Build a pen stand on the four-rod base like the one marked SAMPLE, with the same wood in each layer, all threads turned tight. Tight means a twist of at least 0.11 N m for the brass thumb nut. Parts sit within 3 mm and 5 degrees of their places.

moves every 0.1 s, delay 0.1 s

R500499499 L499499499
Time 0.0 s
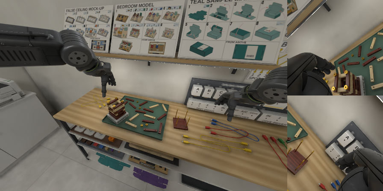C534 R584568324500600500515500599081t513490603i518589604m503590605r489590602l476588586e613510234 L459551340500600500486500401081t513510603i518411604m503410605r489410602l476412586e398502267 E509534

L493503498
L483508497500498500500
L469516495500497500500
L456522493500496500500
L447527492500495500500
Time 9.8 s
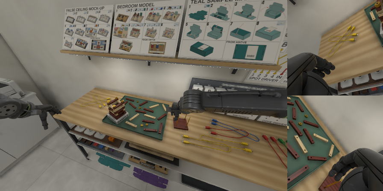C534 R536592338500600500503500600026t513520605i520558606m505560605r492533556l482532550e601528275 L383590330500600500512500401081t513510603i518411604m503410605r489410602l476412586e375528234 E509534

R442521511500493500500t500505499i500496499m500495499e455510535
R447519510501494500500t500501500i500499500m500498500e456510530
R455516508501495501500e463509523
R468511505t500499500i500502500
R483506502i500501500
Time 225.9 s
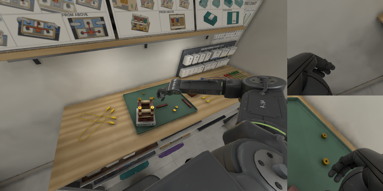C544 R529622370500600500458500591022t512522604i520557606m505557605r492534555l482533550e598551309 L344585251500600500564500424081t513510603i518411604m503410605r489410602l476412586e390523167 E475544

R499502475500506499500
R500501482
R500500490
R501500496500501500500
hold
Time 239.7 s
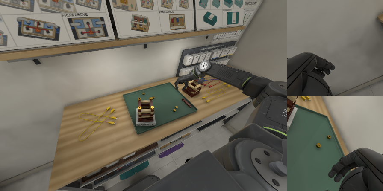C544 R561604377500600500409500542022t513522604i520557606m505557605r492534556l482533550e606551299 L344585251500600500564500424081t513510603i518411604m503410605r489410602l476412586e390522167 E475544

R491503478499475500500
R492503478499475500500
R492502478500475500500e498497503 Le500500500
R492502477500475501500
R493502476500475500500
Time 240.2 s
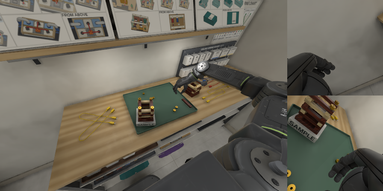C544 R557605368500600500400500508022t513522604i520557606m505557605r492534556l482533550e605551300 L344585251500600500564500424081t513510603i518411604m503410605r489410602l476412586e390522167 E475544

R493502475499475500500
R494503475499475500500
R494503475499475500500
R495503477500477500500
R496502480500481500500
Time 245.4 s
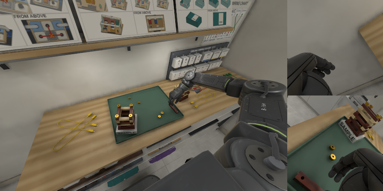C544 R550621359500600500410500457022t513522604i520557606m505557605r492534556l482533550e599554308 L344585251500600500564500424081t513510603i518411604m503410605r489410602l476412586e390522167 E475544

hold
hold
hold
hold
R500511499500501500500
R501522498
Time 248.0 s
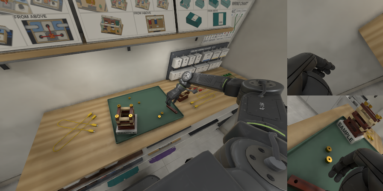C544 R546622358500600500410500456022t513522604i520557606m505557605r492534556l482533550e598554309 L344586251500600500564500424081t513510603i518411604m503410605r489410602l476412586e390522167 E475544

R513502486501484500500
R513502487500485500500
R511501489500487500500
hold
R503500496
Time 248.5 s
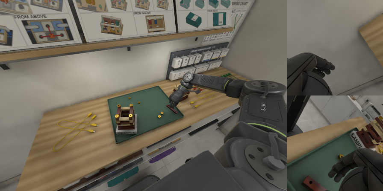C544 R551623353499600501420500440022t513522604i520557606m505557605r492534556l482533550e599554308 L344586251500600500564500424081t513510603i518411604m503410605r489410602l476412586e390522168 E475544

hold
R501500498500499500500
hold
hold
hold
R500510499
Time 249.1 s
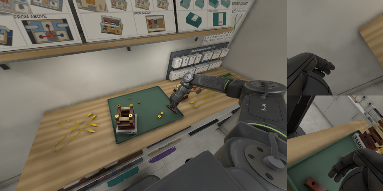C544 R551623352499600501422500437022t513522604i520557606m505557605r492534556l482533550e599554307 L344586251500600500564500424081t513510603i518411604m503410605r489410602l476412586e390522167 E475544

R500520499
R500525499
R500523500
R500516499
hold
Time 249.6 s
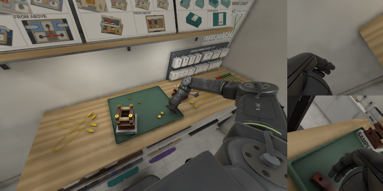C544 R551631352499600500422499438022t513522604i520557606m505557605r492534556l482533550e597556309 L344586251500600500564500423081t513510603i518411604m503410605r489410602l476412586e390522167 E475544

hold
hold
hold
R501499500t500504500i500494499m500496500
hold
Rt500504500i500494499m500496500
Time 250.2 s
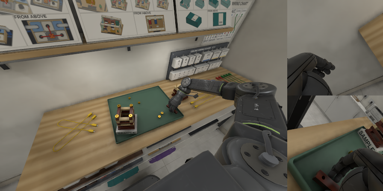C544 R551632352499600501422500437019t513523604i520554605m505555605r492534556l482533550e597557309 L344586251500600500564500424081t513510603i518411604m503410605r489410602l476412586e390522167 E475544

Rt500504500i500497500m500496500
Rt500502499i500499500m500499500
Rt501510497i499496499m500497498r500500498l500500498
Rt502516494i499493497m500494497
Rt502518494i499492497m500493497r500500497l501500498
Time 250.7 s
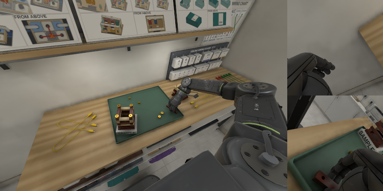C544 R551632353499600501422500437013t513527604i520551605m505552605r492534555l482533549e597557309 L344586251500600500564500424081t513510603i518411604m503410605r489410602l476412586e390522167 E475544

Ri499491497m499492497l501500498
Rm499492497r500500498
Rr500500498l500500498
Ri498490497r500500498l500500498
R499492499
R496480500r500500498l500500498
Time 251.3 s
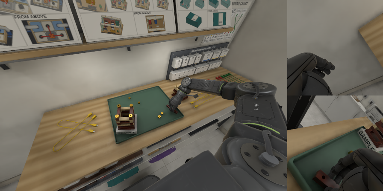C544 R551632352499600501422500437011t513528604i520551605m505551605r492534551l482533546e597557309 L344586251500600500564500424081t513510603i518411604m503410605r489410602l476412586e390522167 E475544

R485467502500502500500e501488501
R470459505500503499500
R457455507500505499500r500501498l500501499
R449454508499505500500
R446453509499506500500
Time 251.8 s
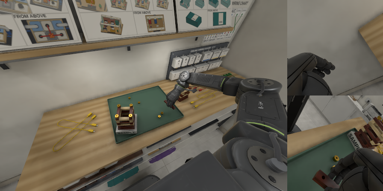C544 R543619354500600501420500440011t513527604i519551605m505551604r492534549l482533544e596553310 L344585251500600500564500424081t513510603i518411604m503410605r489410602l476412586e390522168 E475544

R445453509499506500500
R449457508500505500500
R457463507500505501500t501516494r500501499l500501499
R470473504
R483485502e490492506
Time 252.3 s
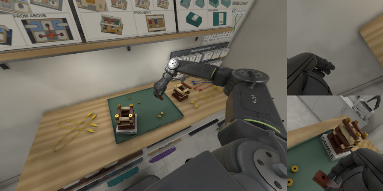C544 R522601358501600500416500446011t513527604i519551605m505551604r492535548l482534543e587548317 L344585251500600500564500424081t513510603i518411604m503410605r489410602l476412586e390522167 E475544

hold
hold
hold
hold
B500499500
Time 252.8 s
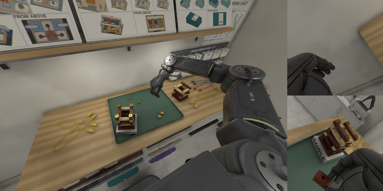C544 R517598358500600500415500447011t512527604i519551605m505551605r492535547l482535543e585547319 L344586251500600500564500424081t513510603i518411604m503410605r489410602l476412586e390522167 E475544

R501499499 B500493500
B500481500
R504500500500500500500 B500468500
R506501502 B500456500
B500448500
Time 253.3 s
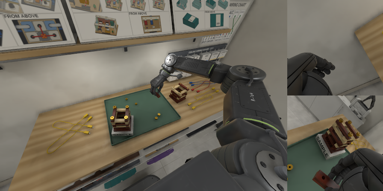C544 R519598359500600500415500448011t512527604i519551605m505551605r492535547l482535543e585547318 L345586251500600500564500424081t513510603i518411604m503410605r489410602l476412586e390522167 E475544

B500442500
B500440500
B500442500
B500447500
B500455500
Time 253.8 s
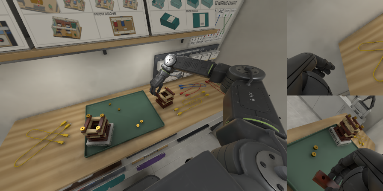C544 R517598358500600500415500447011t512527604i519551605m505551605r492535547l482535543e582546317 L344585251500600500564500423081t513510603i518411604m503410605r489410602l476412586e387522166 E475544

B500465500
B500478500
B500491500
hold
hold
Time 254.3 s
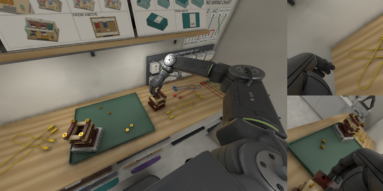C544 R517598358500600500415500447011t512527604i519551605m505551605r492535547l482535543e584546318 L343585251500600500564500424081t513510603i518411604m503410605r489410602l476412586e389522167 E475544

hold
hold
hold
hold
hold
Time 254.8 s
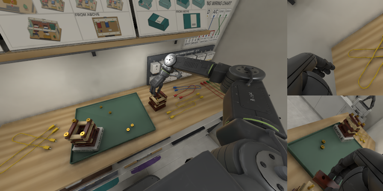C544 R517598359500600500415500447011t512527604i519551605m505551605r492535547l482535543e585546319 L344585251500600500564500424081t513510603i518411604m503410605r489410602l476412586e390522167 E475544

hold
R501507500500501500500
R503514502500503500500i499490496m500493498r499501500
R503516502
R502514501
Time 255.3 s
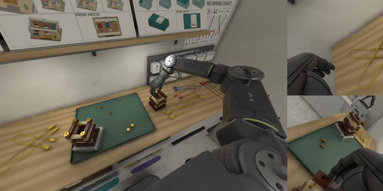C544 R518601359500600500414500449011t512527604i519551605m505552605r491536547l482535543e585547319 L344586251500600500564500424081t513510603i518411604m503410605r489410602l476412586e390522167 E475544

R501511500
R501508499
R501505499
hold
hold
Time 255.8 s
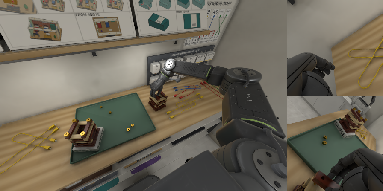C544 R518605359500600500414500450011t512527604i520550605m505551605r491536547l481535543e585549319 L344586251500600500564500424081t513510603i518411604m503410605r489410602l476412586e390522167 E475544

hold
hold
R500503499
R501507499
R501509499
R501509499
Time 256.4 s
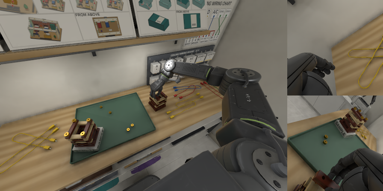C544 R518606359500600500414500450011t512527604i520550605m505551605r491536547l481535543e585549319 L344586251500600500564500424081t513510603i518411604m503410605r489410602l476412586e390522167 E475544

R501507499
hold
hold
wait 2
Rt501508498i499495498m500496498
Rt500499500i500499500m500499500
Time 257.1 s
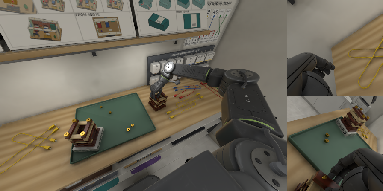C544 R518608359500600500414500450011t512527604i520550605m505551605r491536547l481535543e585550319 L344586251500600500564500424081t513510603i518411604m503410605r489410602l476412586e390522167 E475544

Ri500501500m500501500
Rt500499500i500502500m500502500
Rt500499500i500503500m500503500
Rt500498500i500503500m500503500
Rt500498500
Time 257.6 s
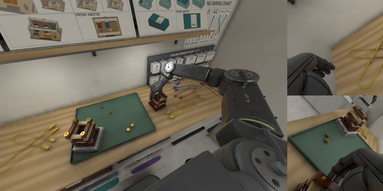C544 R518608359500600500414500450016t512525604i520553605m505553605r491536547l481535543e585550319 L344586251500600500564500424081t513510603i518411604m503410605r489410602l476412586e390522167 E475544

Ri500502500m500502500r500500501l500500501
Ri500502500r500498505l501498504
Rm500501500r500499504l500499503
Rt500499500r501498504l501498505
Rr501498503
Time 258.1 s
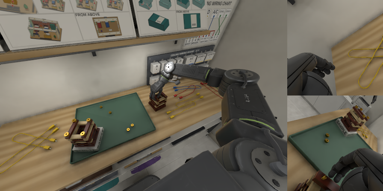C544 R518608359500600500414500450021t512523604i520556605m505556605r491534551l482534546e585550319 L344586251500600500564500424081t513510603i518411604m503410605r489410602l476412586e390522167 E475544

R500493499r500499503l501499503
R500481499
R500471499l500500501
R501466499r500501501l500500501
R501471499e501489499
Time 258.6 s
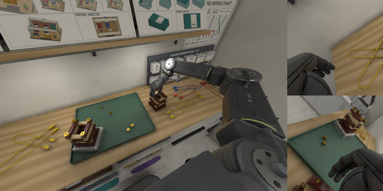C544 R518602359500600500414500450022t512522604i520556605m505556605r491533554l482533549e585549319 L344586251500600500564500424081t513510603i518411604m503410605r489410602l476412586e390522167 E475544

Re499490500
Rr500500501
R500497500
hold
R501499499
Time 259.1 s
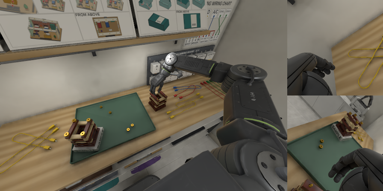C544 R518596359500600500414500450022t512522604i520556605m505556605r492534555l482533550e585546319 L344586251500600500564500423081t513510603i518411604m503410605r489410602l476412586e390522167 E475544

hold
Rt501496501i500505501m500497498
Rt500487502i498516502m499487488
Rt500476501i497526501m499481473
Rt500472499i494526498m500484463
Rt501479497i495517496m501493471
Ri496508497m501498486
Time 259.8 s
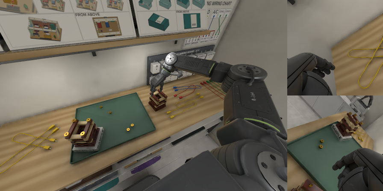C544 R518596359500600500414500450046t512501606i517581607m504537579r492534556l482533550e585546319 L344586251500600500564500424081t513510603i518411604m503410605r489410602l476412586e390522167 E475544

Rm500500495
Rm500500497
hold
hold
R492505491500504500500t500509501i500495500
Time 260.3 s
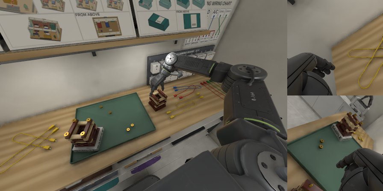C544 R518596359500600500414500450059t513490603i513586605m505536563r492534556l482533550e585546319 L344586251500600500564500424081t513510603i518411604m503410605r489410602l476412586e390522167 E475544

R482511481500509500500t500515501i500489500
R471519469500515500500t500516501i500489500
R463524462500519500500t500513500i500493499
R458528457500521501500t500514500i500493499
R456530455500522501500t500513500i500488500
